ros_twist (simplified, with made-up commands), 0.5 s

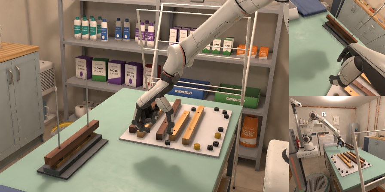R 573 -73 96, -26 2 -97, 95 19 -25, 39, tips 21 20 176, 23 99 157, 9 61 106, -14 57 94, -30 55 85. Base. Camera 221 1047 664, 32 -88 -34, -94 -35 2

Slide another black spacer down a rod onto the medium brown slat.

twist: {linear: {x: -0.192, y: -0.132, z: -0.045}, angular: {x: 0.34, y: -0.10, z: -0.03}}
gripper: {position: 0.019}
thumb: {thumb_x: 0.004, thumb_y: 0.026, thumb_z: -0.031}
index: {index_x: 0.002, index_y: -0.004, index_z: -0.001}
middle: {middle_x: 0.000, middle_y: 0.000, middle_z: 0.000}
ring: {ring_x: 0.000, ring_y: 0.000, ring_z: 0.000}
little: {little_x: 0.000, little_y: 0.000, little_z: 0.000}
cmd_vel: {linear: {x: 0.000, y: 0.000}, angular: {z: 0.000}}
